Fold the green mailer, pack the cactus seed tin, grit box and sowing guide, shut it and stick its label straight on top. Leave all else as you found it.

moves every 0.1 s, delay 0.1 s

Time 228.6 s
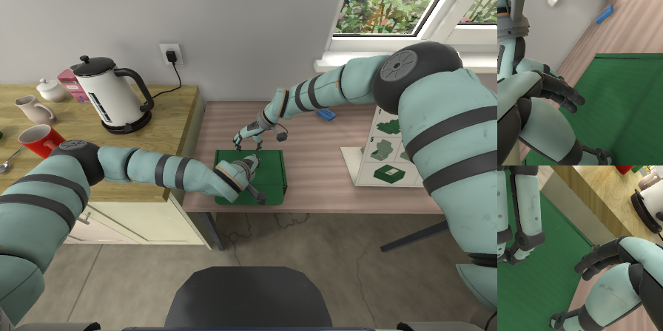C553 R502616356500600499400500507052t512507604i518572605m504572605e558529308 L505616329508598519466521408059t513496604i518425606m503424605e420567301 E500548

Lt499501501
hold
hold
hold
R502499500 Lt499502499
hold
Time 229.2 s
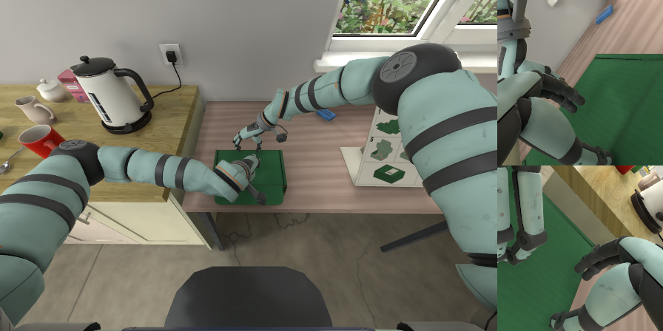C553 R501617356500600500400500507052t512507604i518572605m504572605e558529308 L505616329508598519466521408059t513496605i518425606m503424605e419567301 E500548

hold
hold
hold
R501504498 Lt500501500
R501509498 L500499497
R500507499 L500498488t500501500
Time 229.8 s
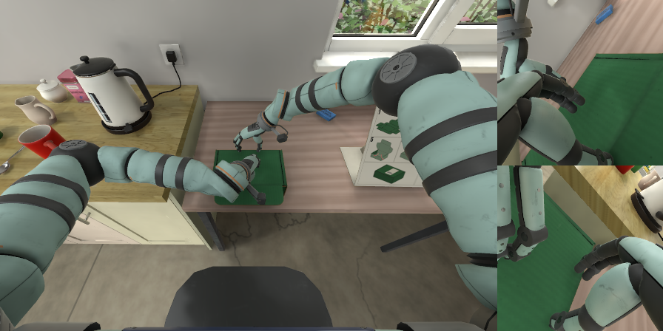C553 R502618356500600500400500507052t512507604i518572605m504572605e559530309 L505616329508598519466521408060t512497604i518425606m503424605e419567301 E500548

L500498479
L501498475t501500500
L501498475i500499500m500499500
L501501484e503505498
Ri500501500 L501505493502500500500t500501500i500498500m500498500e502503499
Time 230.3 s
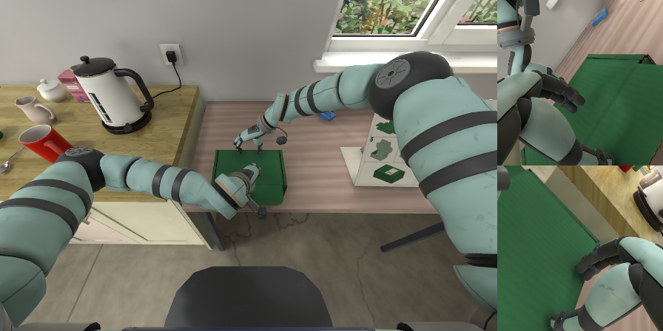C553 R502619356500600500400500507052t513507604i518572605m504572605e558532309 L505616319508598519466521408061t513498604i518425606m503424605e420571300 E500548

L500508497506500498500
L499510497510500496500t500502500
Rt500500501 L499510497512500496500
L499509498513500495500t500503500i500499500m500499500
L499508499512500496500
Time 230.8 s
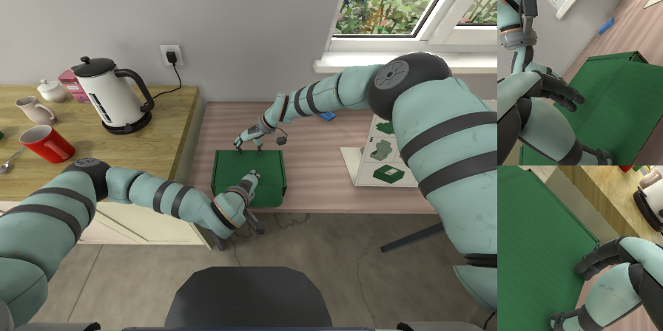C553 R502620356500600500400500507053t513507604i518572605m504572605e558532309 L505620317512594532467534412062t512497604i518423606m503423605e419577297 E500548

L499506499508500497500t501506500i500498500m500498500
R501501499500500500500 L501503497501500499500t501511499i500494500m500494500
L502500495495500502500t501508500i500498500m500498500e504498503
L503497493491500504500t501511498i500494500m500494500e506495505
R501500500t500498499i500499500 L504494492489500504500t501508498i500497500m500496500e506495505
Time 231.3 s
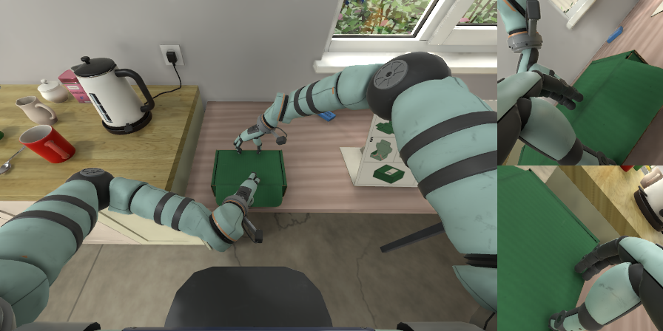C553 R502619356500600500400500507053t513507605i518572605m504572605e558532309 L505622316514591538469541414074t512504605i518418606m503418605e419581296 E500548

R501496507t500503499i500496500m500498500 L504490495487500505500t501511496i500493499m500493500e505491507
R500493515t500508499i500493500m500496500 L502487499487500505500t500503499e505486509
R500497519t500499500i500501500m500501500e494521501 L501489500492500503500t500499500
R500505517t500497500m500502500e495530501 L500495499497500501500t499496501
R500513508e496528500
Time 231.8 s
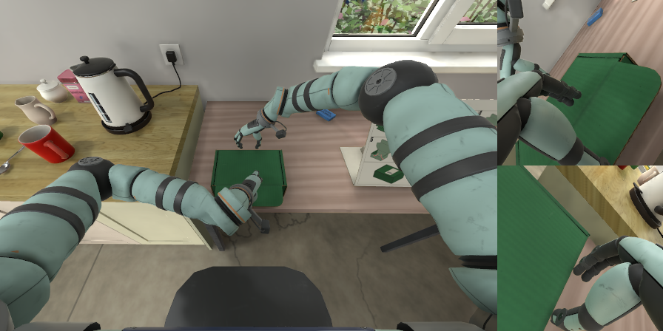C553 R502619362500600500400500507045t513511604i518568605m504570605e556536309 L506618313507598519466520408081t513513602i518413605m503411606e422576298 E500548

R500519498e498522500
R500513493
R501503492
R501498494
hold
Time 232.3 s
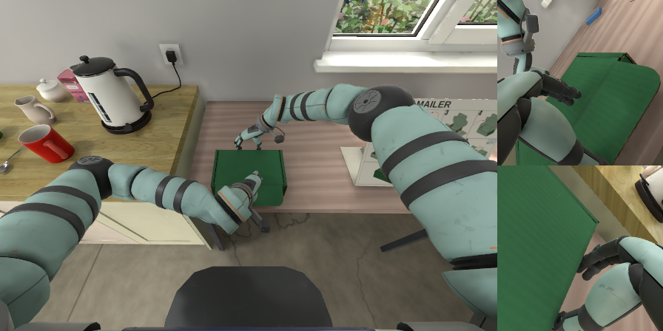C553 R502625363500600500400500507053t513507604i518572605m504572605e556543309 L506618313507598518466519408081t512510603i518412605m503411606e422576299 E500548

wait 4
Li499498499
R500499498 Lm500499499
hold
Li500497499m500499500
Rt500500501i501500501
Li500496498
Li500499499m500501500
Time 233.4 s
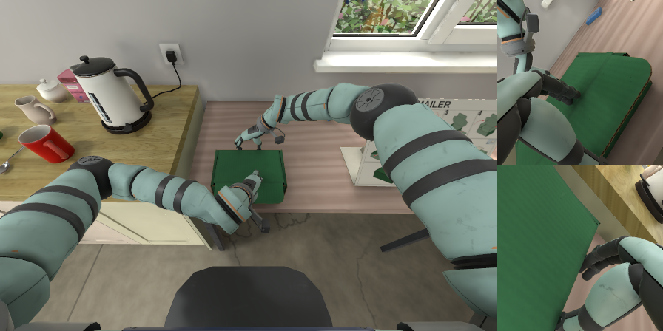C553 R502625362500600500400500507053t512506604i517572605m504572605e556543309 L506618313507598518466519408081t512510603i517411604m503410605e422576299 E500548

Rt501501500 Li500501500
hold
Ri501499499
Li501497499
Ri500500499
Li501496499
hold
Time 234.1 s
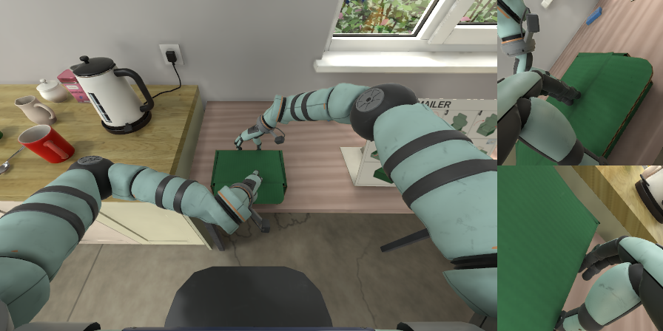C553 R502625362500600500400500507052t513507605i518571605m504572605e556543309 L506618313507598518466519408081t512510603i518412605m503410605e422576299 E500548

R500498498 Li500499499
Rt501500499 Li500501500
hold
hold
Ri500501501
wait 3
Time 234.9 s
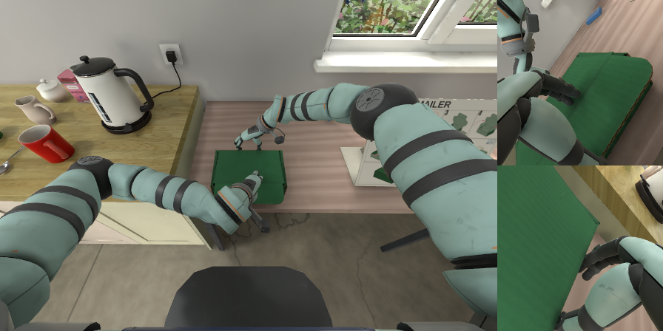C553 R502625362500600500400500507053t513506604i518573606m504572605e556543309 L506618313507598518466519408081t512510603i518411604m503410605e422576299 E500548

Rt500499501
hold
Ri500499500
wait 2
Ri500500499
L500498499t500499501i500502501m500502500
L501496502496500502500
Rt500501500 L501494505494500503500
L500493505501500500500
L499492505510500496500
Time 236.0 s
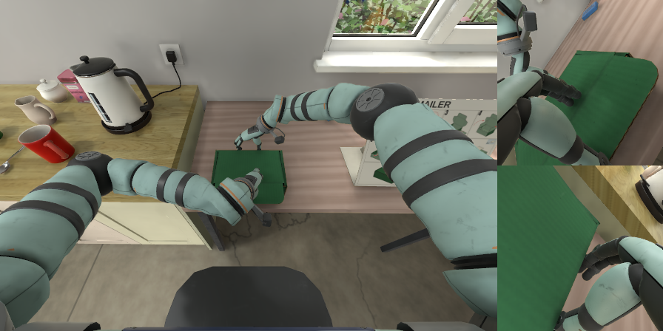C553 R502625362500600500400500507053t513506605i518572605m504572605e556543309 L506617315505599514466515407081t512510604i518413605m503412605e422574300 E500548

L498492504515500494500
L498492504517500493500i500499500
Rt501500499 L499493507517500494500t498494502e494504495
Rt502500499 L499494509516500495500i500499500m500499500e495501497
Ri502500501 L499495513515500495500t496488504e495498499
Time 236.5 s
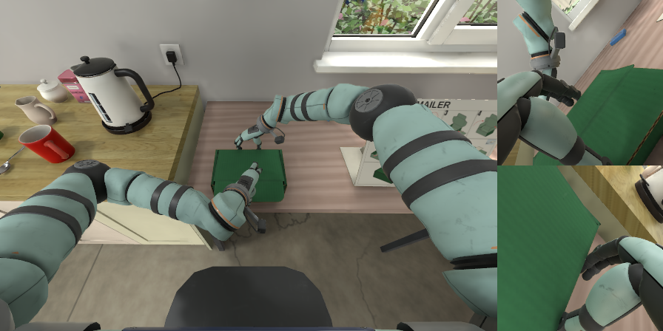C553 R502625363500600500400500508052t510507604i516572605m504572605e556543309 L506613319515591540469542415081t516519600i518412605m503412605e419578297 E500548

Rt504499500i502500501 L499497516513500496500t494484505
Rt505499500 L499498519509500497500t493479507
Rt506498501i503499501 L499499519505501498500t494485505i500501500m500501500
L499500518502501500500t497490503m500502500
Rt505499501i503499500 L500500517500500501500t499493502i500501500
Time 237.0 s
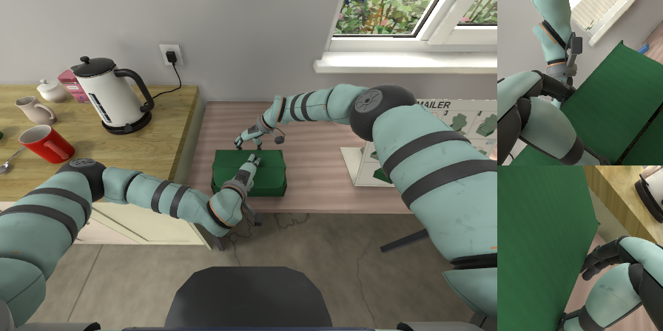C553 R502625363500600500400500508053t512506604i517572606m504572605e556543309 L505612327520583553472556422081t513511603i518414605m503412605e417576297 E500548

L500500511t499493502e501491505
Lt499493502
hold
Rt502501500 Lt499494502
hold
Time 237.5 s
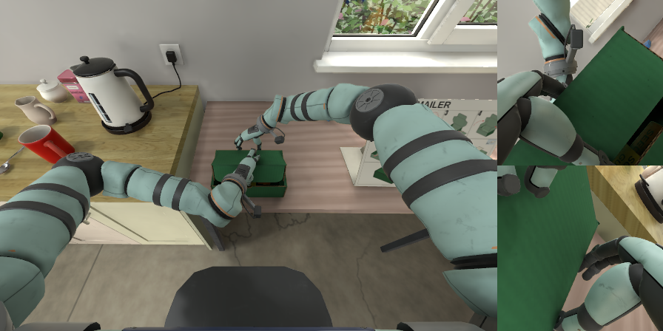C553 R502625362500600500400500507054t514506605i519572606m504572605e556543309 L505613331519583552472556422081t513508604i518417606m503413605e417573298 E500548

Ri500500499
L501499499499500500500t499498500i500497499m500501500
Rt501501500 L500500499497500501500t500494501i500499500m500503500
L500500499496500502500t500489503i500503501m500505501
L500501498496500502500t500481503i499509502m500506501
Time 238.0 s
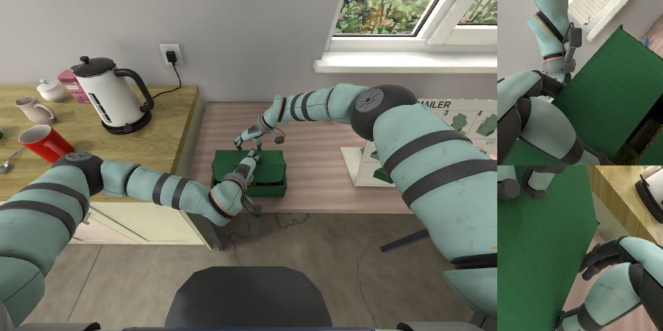C553 R502625362500600500400500507053t514506605i518571605m504572605e556543309 L505613331518585550471553420078t513506604i518416606m503415605e417573299 E500548

Ri500500501 L500502498495500502500t500480503i499512502m500506501
L500503498494501502500t500481502i500515502m500507500
Rt501501500 L500503498493501503500t500484501i500517502
L500503498493500503500t499491500i500513501
L501503496491500503500t498499500i500506501m500501500e504491505
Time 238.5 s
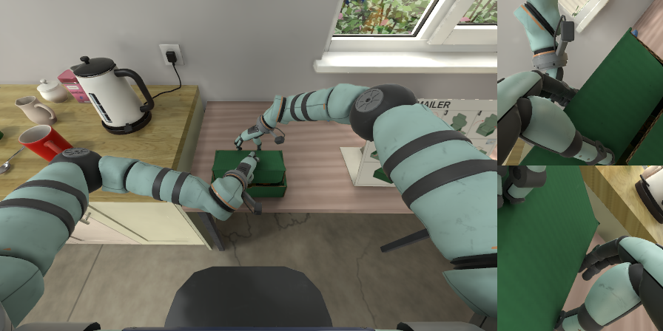C553 R502625362500600500400500507053t513507605i518572606m504572605e556543309 L505615330515590541469544416060t514494607i518421607m503423606e417571300 E500548

Rt500501500i499500500 L502503493486500505500t498505499i500501500m500497500
L502505490483500507500
L502508490482500507500t499499500i500501500
Rt499500500 L502509492484500506500t500499500
Rt499499500 L502508494488500505500t500497500i500503500m500501500
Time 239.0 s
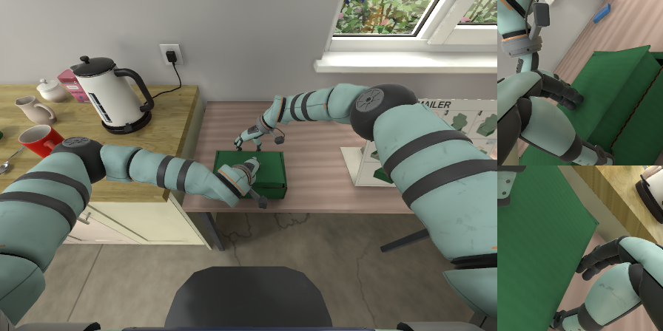C553 R502625362500600500400500507052t513507605i517572606m504572605e556543309 L505618326507598519466520408066t512498606i518420606m503420606e421566302 E500548

Ri501500500 L501506496492500503500t500497500m500502500
Lt500496500i500503500m500503500
L500500499t500496500i500503500m501505500
L500500499499500500500t500495500i500504500
Lt500494499i500505500m500506500
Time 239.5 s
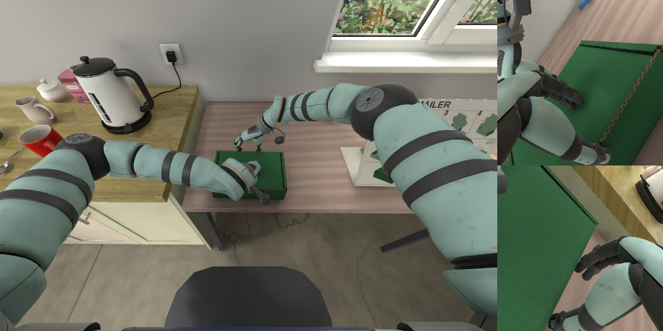C553 R502625362500600500400500507053t513507605i518572606m504572605e556543309 L506621325502600506466507406059t513492606i517423606m503419605e423565303 E500548

Lt500510498i500496499m500501500
R500494500 L499493498m500499500
R500484505 L499481497i500494499e499485504
R501485504 L500481498i500498499e500485504
hold
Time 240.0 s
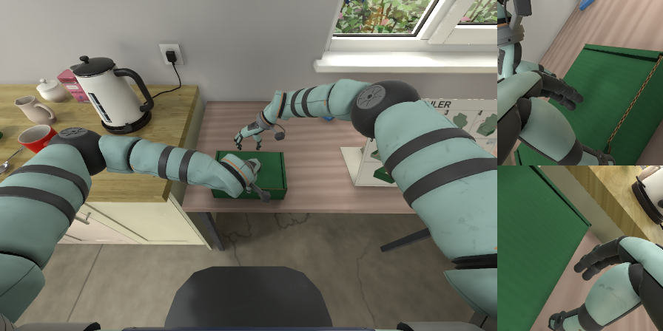C553 R502621364500600500400500507053t513507605i518572606m504572605e556542309 L505616324503600506466506406069t513501604i517419605m503420605e422562304 E500548

Li500501500
R500498498 L500498499t500499500i500502500m500502500
R500491495 L499493494
R500480492 L497485489500501500500m500501500
R501474485502504502500 L485479493500506500500
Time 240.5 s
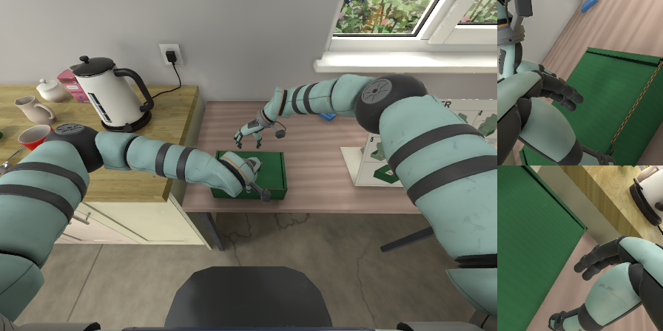C553 R502619363500600500400500507053t513507605i518572606m504572605e557539309 L505614322503600505466506406067t513501604i517421605m503421605e422560304 E500548

R502473477505509505500 L469476502500512501500
R502477475506513507500 L459476508499515501500
R501483476506514508500 L457476510499516501500
R502487477506514509500 L458476511499516501500
R503488478507514509500 L458477511499516501500
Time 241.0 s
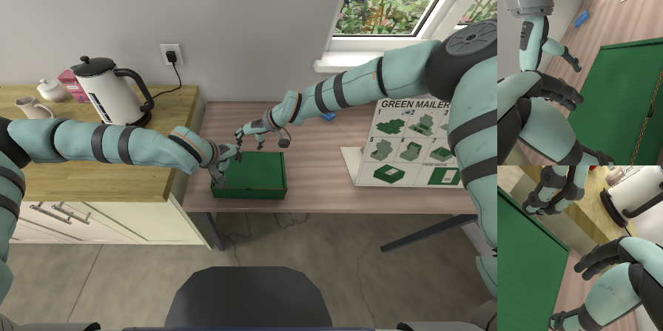C553 R503608352490599511405487527053t513507605i518572606m504572605e571522306 L487601326503600504444505417067t513501604i517422605m503421605e402548297 E500548

R503488478507514509500 L465480509499513501500
R503486478506514510500 L474484507499510501500
R504484478505514511500 L486490504500506501500
R504482479505513511500 L495495501
R505476480504511513500
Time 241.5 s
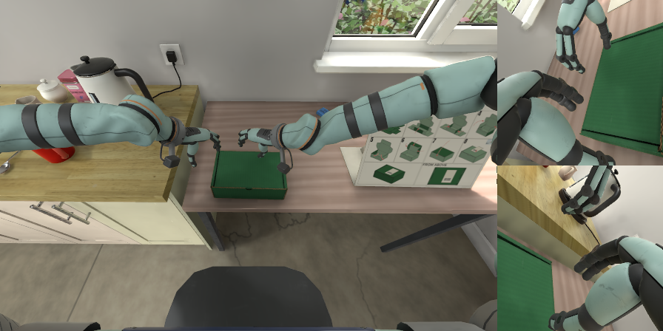C553 R504600341477594527419466549053t513507605i518572606m504572605e589523302 L472593330502600503429504429067t513501604i517422605m503421605e387538285 E500548

R506470480502509515500e528512487 L501499499
R510463483499504515500e531501481
R515458487496498514500e535494474
R518462488498495510500e531493473
R518475487502495506500e524498477
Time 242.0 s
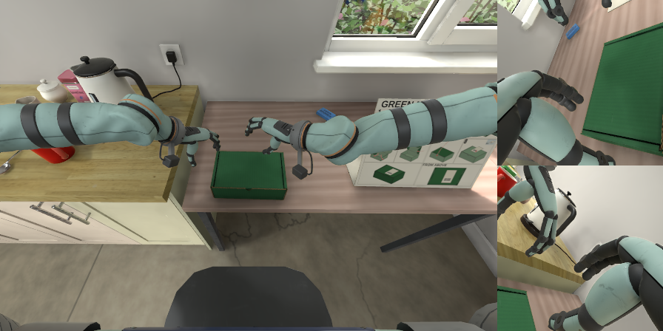C553 R509581332457585529435448556053t513507605i518572606m504572605e606526292 L472593330502600503430503429067t513501604i517422605m503421605e387538284 E500548

R511486491503497503500e517501485
R504494497
hold
hold
hold
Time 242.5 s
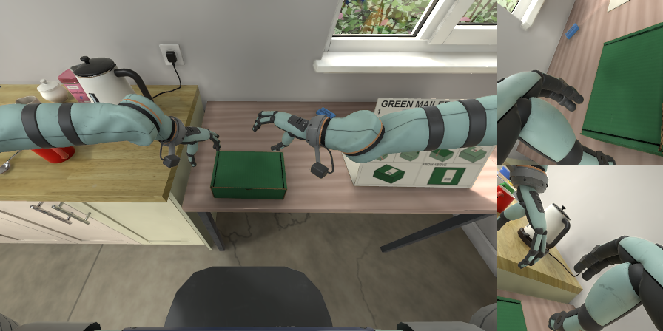C553 R512576330452583529435444552053t513507605i518572606m504572605e613525285 L472593330502600503430503429067t513501604i517422605m503421605e387538284 E500548

R500499498
B500499500
B500495501
B500487502
B501478504
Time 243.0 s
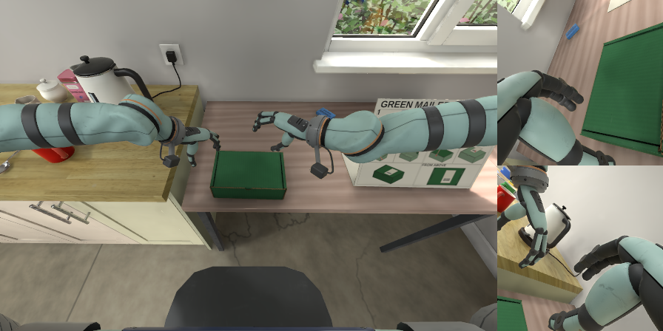C553 R513576329453583529435445552053t513507605i518572606m504572605e614525285 L472594330502600503430503429067t513501604i517422605m503421605e387538285 E500548

B502470505
B502463506
B501456508
B502449509
B503444510
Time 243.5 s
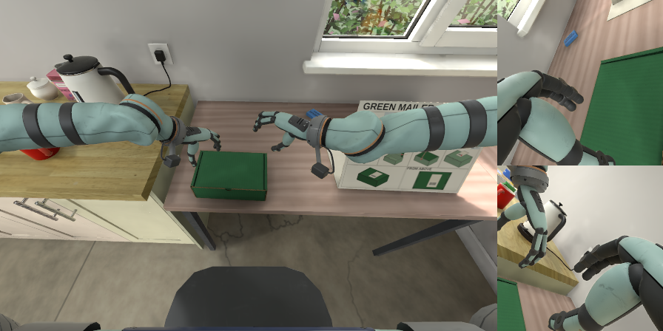C553 R513576329452583529435444552053t513507605i518572606m504572605e612525284 L472594330502600503430503429067t513501604i517422605m503421605e385538285 E500548

B503440510
B502436511
B503432512
B503431512
B503430512
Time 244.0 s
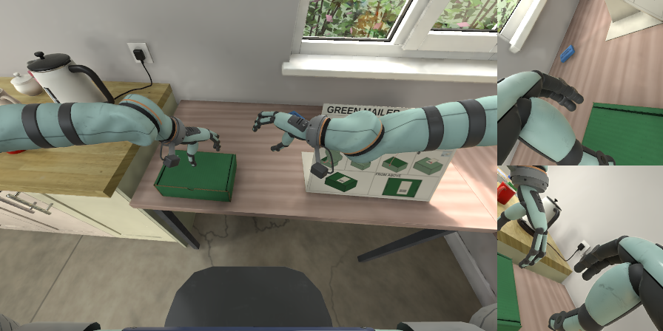C553 R512576330452583529435444552053t513507605i518572606m504572605e610525284 L472593330502600503430503429067t513501604i517422605m503421605e384538285 E500548

B503431512
B503432511
B503434511
B503437511
B503442510
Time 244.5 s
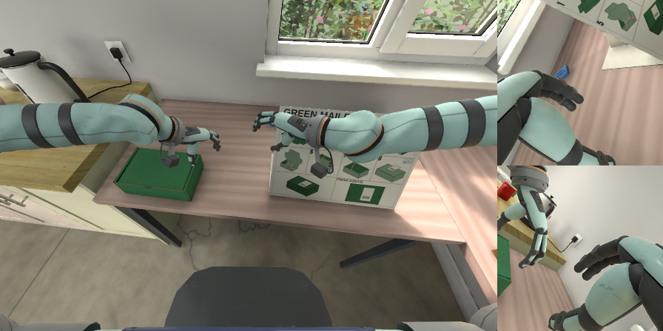C553 R512576330452583529435444552053t513507605i518572606m504572605e610525284 L472593330502600503430503429067t513501604i517422605m503421605e383538285 E500548

B502447509
B502452508
B502459507
B501466506
B501474505
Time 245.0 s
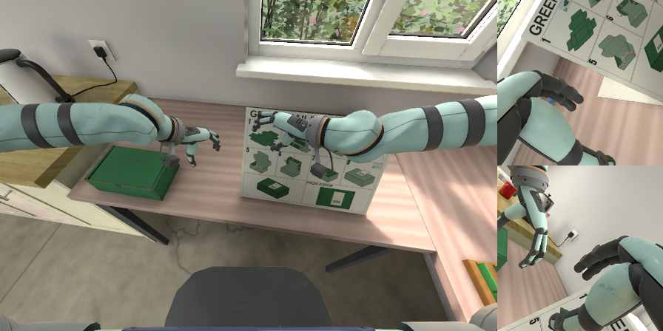C553 R512576329452583529435444552053t513507605i518572606m504572605e610525285 L471593330501600503430503429067t513501604i517422605m503421605e384538285 E500548

B501482503
B500490501
hold
hold
hold
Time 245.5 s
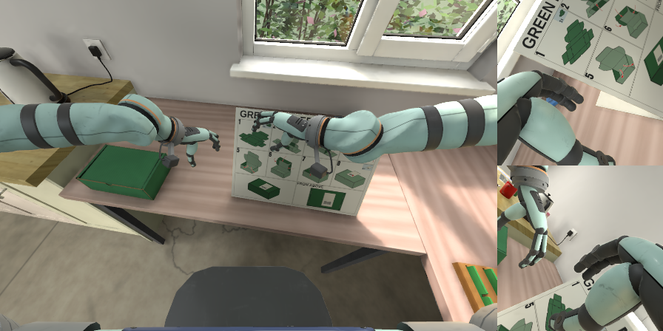C553 R512576329452583529435444552053t513507605i518572606m504572605e612525285 L471593330502600503430503429067t513501604i517422605m503421605e386538284 E500548

hold
hold
hold
hold
hold
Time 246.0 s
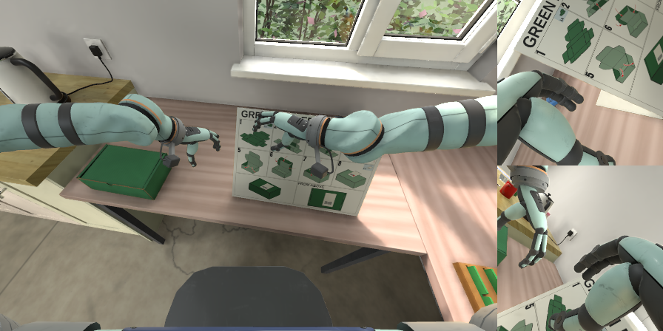C553 R512576329452583529435444552053t513507605i518572606m504572605e613525285 L472593330502600503430503429067t513501604i517422605m503421605e387538284 E500548

hold
R504491498498503501500t500504500i500496500m500495500
R510483498495507501500t500510500i500490500m500489500
R517475497492511502500t500511500i500489500m500488500
R521468496491513502500t500501500i500499500m499500500
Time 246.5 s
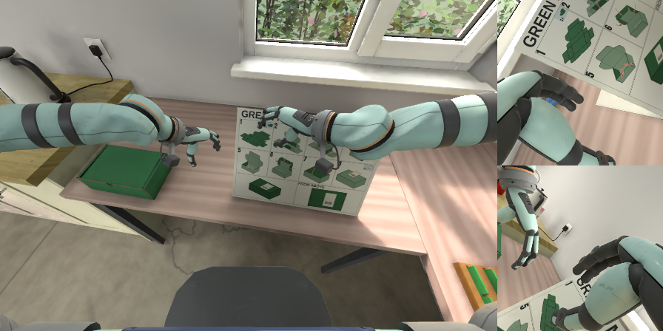C553 R515572329453584528440447559040t513512605i518566606m504565605e614521282 L472593330502600503430503429067t513501604i517422605m503421605e387538284 E500548

R525466499490514502500t500508499i499495499m500498500
R528467503489515502500t500503500i500496500m500497500
R531469508489515501500t500504500e501467468
R535472514490515501500t500504500i500497500m500498500
R539476520491514501500t501513497i500492498m500496499e500480475
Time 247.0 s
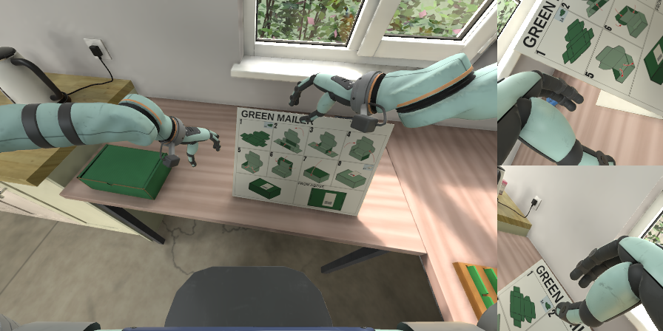C553 R531555331457587524461459582028t513519605i518559606m504560605e618504266 L472593330502600503430503429067t513501604i517422605m503421605e387538285 E500548

R542480524492513500500t500501500i500500499m500499500e502490482
R543486527493512499500t500497500i500502500e504501492
R543493530494510499500e507510500
R542498532496508499500e507516506
R542502533497506499500e505516510
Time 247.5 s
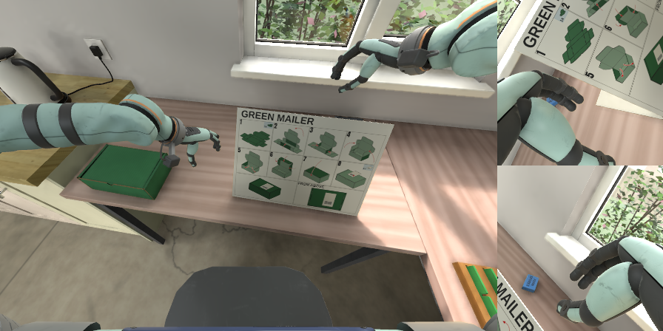C553 R554548346461590520481471594025t513521604i518558605m504558605e620501258 L472594330502600503430503429067t513501604i517422605m503421605e387538285 E500548

R540506532498505499500
R538509532500505499500
R538513532501504499500
R537515532502503499500
R536519531503502500500
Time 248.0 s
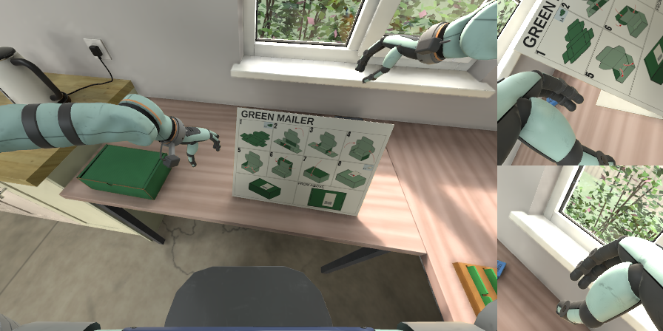C553 R576554364464591521488473596026t513520604i518558605m504558605e621509264 L472593330502600503430503429067t513501604i517422605m503421605e387538285 E500548

R536522530504501500500
R535526528505500500500
R533528526507500500500
R531532523509500501500e502547515 Le501502501
R530536519510499502500e502558512
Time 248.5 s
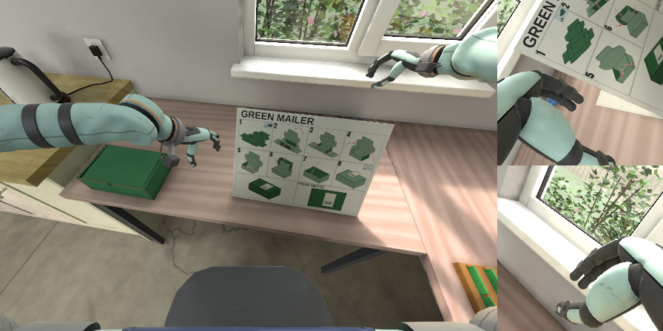C553 R595568381463588529488465593026t513520604i518559605m504558605e622525274 L472593330502600503430503429067t513501604i517422605m503421605e387538284 E500548

R529540512511499503500e501567506
R527544504513499505500e498572500
R522546493516499506500e496574490
R515546483517499507500e492575482
R509542472517500508500e489573474
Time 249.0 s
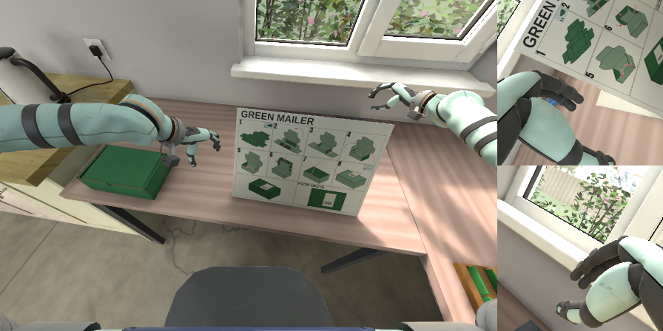C553 R609591384455576547490443582026t513520604i518559605m504558605e622560274 L472593330502600503430503429067t513501604i517422605m503421605e386538284 E500548

R502539464517500509500e483570468
R497533458516500510500e477565464
R493529456514500509500e472559464
R492521463512500507500e472545472
R493513474509500506500e477529483
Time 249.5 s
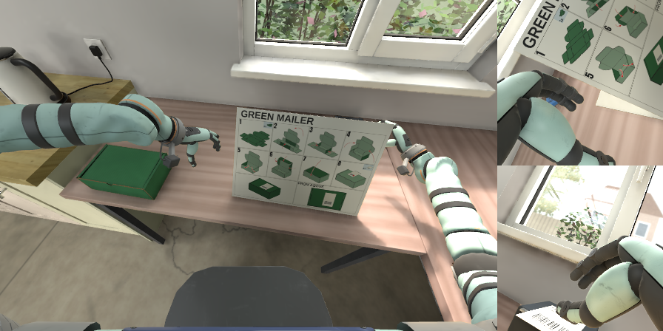C553 R610609364445552566501422562026t513520604i518559605m504558605e613595256 L472593330502600503430503429067t513501604i517422605m503421605e386538285 E500548

R494506486e486514493
hold
hold
hold
R499498499
hold
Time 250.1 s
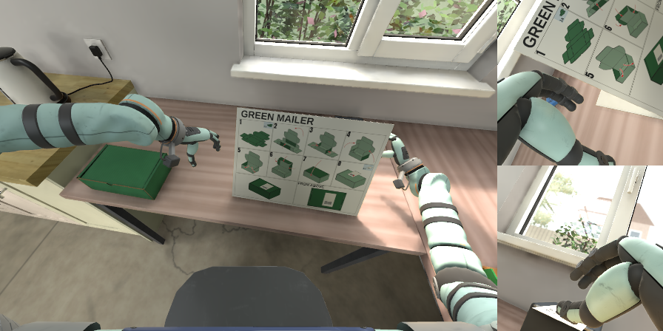C553 R608612359443546568505419558026t513520604i518559605m504558605e607603251 L472594330502600503430503429067t513501604i517422605m503421605e387538285 E500548

R498497499
hold
hold
hold
R497502502501501500500
R494507505501501501500t500504500i500498500m500499500
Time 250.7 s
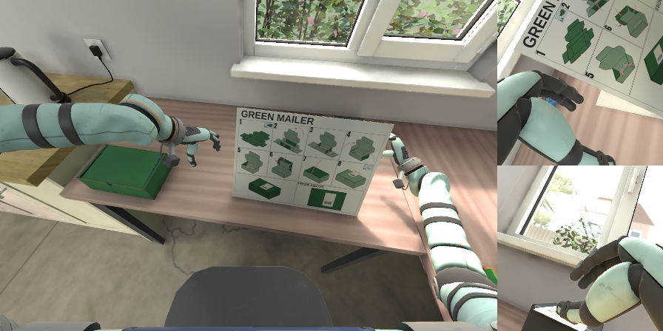C553 R608612360443545569505418558026t513520604i518559605m504558605e607603250 L472593330502600503430503429067t513501604i517422605m503421605e387538285 E500548

R492511508501501502500t500501500i500499500m500498500e483507514
R491515511500502502500t500502500m500499500e478508519
R492515514500502501500t500505499i500497499m500498499e479504523
R495513517t500500501i500500501m500500501e483498527
R498508520500501501500t500503500i500498500m500499500e488491532
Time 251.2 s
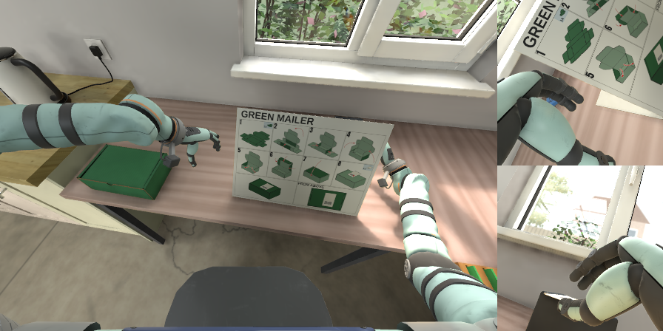C553 R604620366444543571508418557020t513524604i518556605m504557605e598606258 L472594330502600503430503429067t513501604i517422605m503421605e387538285 E500548

R501504521t500498501i500500501
R502502517t500499500
R502500512
hold
R500498500
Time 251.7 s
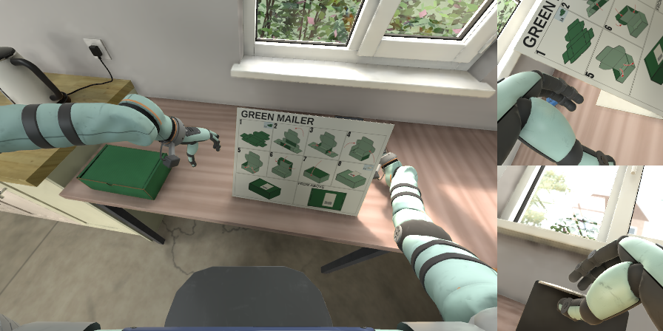C553 R605623376444542571510418556021t513523604i518556606m504556605e595599273 L472593330502600503430503429067t513501604i517422605m503421605e387538284 E500548

hold
Rt500503500i500495499m500498500
Rt500505500i500493499m500496500
Rm500496500
Rt500504500i500496500m500496500
Rt500504500i500496500m500496500
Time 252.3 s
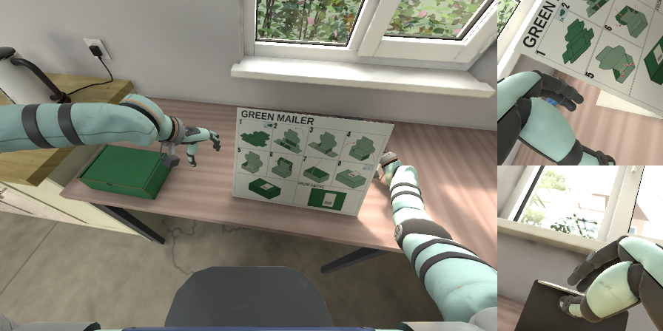C553 R605623376444543571510418557012t513527604i518550605m504553605e595599274 L472593330502600503430503429067t513501604i517422605m503421605e387538284 E500548

Rt500504500i500496500m500501500
Rt500504500i500496500m500501500
Rt500504500i500496500
Rt500504500i500496500
Ri500498500
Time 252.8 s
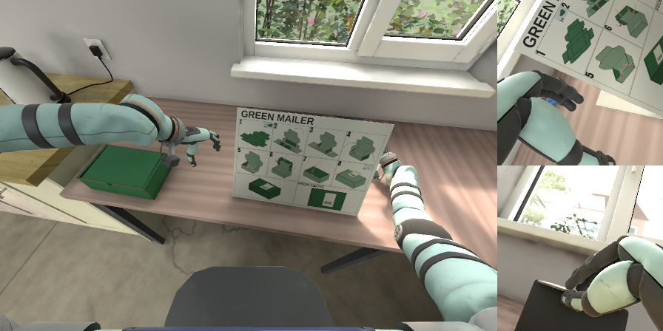C553 R605623376444543571510418557005t513532605i518545605m504553605e595599274 L472593330502600503430503429067t513501604i517422605m503421605e387538285 E500548

Rt500504499i500498499m500499500
Rt500507497i499495498m500497499
Rt501510496i499493497m500496499
hold
Ri499492497m500496499
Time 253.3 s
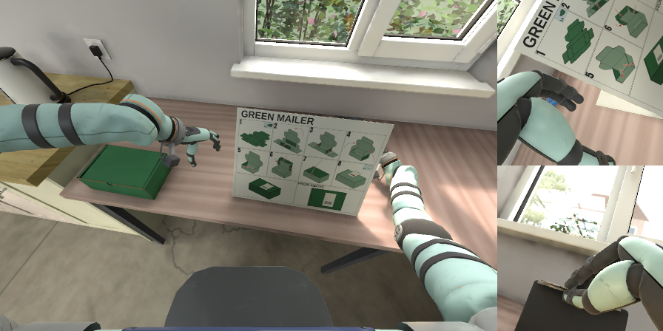C553 R605623376444542571510418557001t513535604i518544605m503552605e595599274 L472593330502600503430503429067t513501604i517422605m503421605e387538285 E500548

Rm500496498
hold
R500498500
R500494501
R500488502
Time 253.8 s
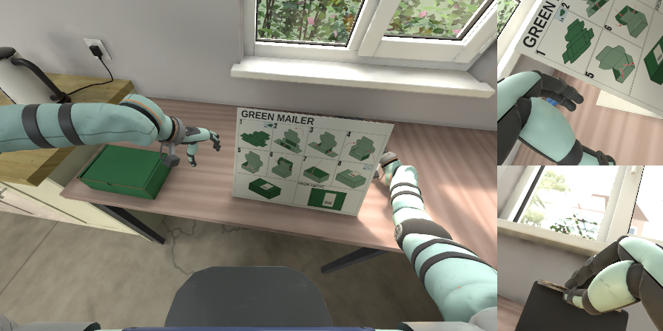C553 R605622376444542571510418556000t513535604i517544605m503551605e595599274 L472593330502600503430503429067t513501604i517422605m503421605e387538285 E500548

R501480505499500500500
R501474507
R501472507499500500500
R501472506499500500500
R501471506499500500500
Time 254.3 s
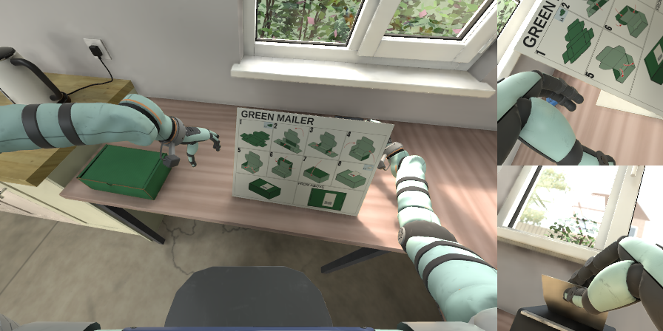C553 R605613379444544570509419558000t513535604i517543605m503548603e597598273 L472593330502600503430503429067t513501604i517422605m503421605e387538284 E500548

R500471506499500500500t500504499i500495498m500501501
R500471504499500501500
R500472502499500501500
R500472501m500499500
R500470500499500500500
